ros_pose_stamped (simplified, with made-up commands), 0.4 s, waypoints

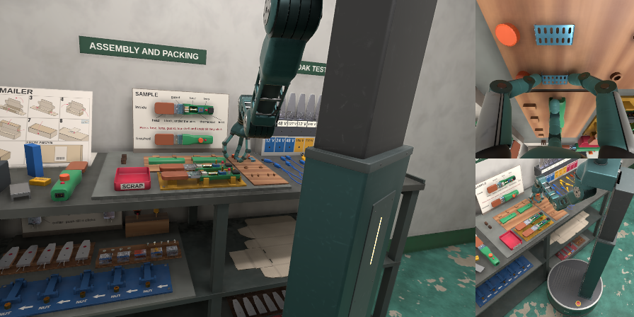R 516 -307 36, 9 19 -98, -56 82 11, 53, tips 0 -34 152, 30 17 152, -30 18 152. Base. Camera -313 537 357, 67 -70 -27, -70 -71 8
pose: {position: {x: 0.5160, y: -0.3071, z: 0.0364}, orientation: {x: -0.287, y: 0.952, z: 0.077, w: 0.072}}
gripper: {position: 0.0525}
thumb: {thumb_x: 0.0000, thumb_y: -0.0342, thumb_z: 0.1521}
index: {index_x: 0.0298, index_y: 0.0172, index_z: 0.1524}
middle: {middle_x: -0.0304, middle_y: 0.0176, middle_z: 0.1524}
base: {forward: 0.0000, left: 0.0000, turn_left: 0.000}

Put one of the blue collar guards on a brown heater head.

pose: {position: {x: 0.5160, y: -0.3071, z: 0.0365}, orientation: {x: -0.287, y: 0.952, z: 0.077, w: 0.072}}
gripper: {position: 0.0357}
thumb: {thumb_x: 0.0000, thumb_y: -0.0283, thumb_z: 0.1532}
index: {index_x: 0.0232, index_y: 0.0128, index_z: 0.1517}
middle: {middle_x: -0.0305, middle_y: 0.0172, middle_z: 0.1524}
